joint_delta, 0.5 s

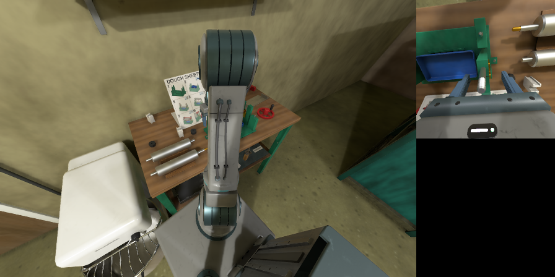R joints 39 17 3 112 -1 50 -27, 419 -263 112, 1 0 -100, 14 99 0, 72. Torso joints 478. Base. Head -38 50. Camera -16 102 635, 51 -40 -76, -62 -78 0

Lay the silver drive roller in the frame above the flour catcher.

R488426516476492597448500 B500500500
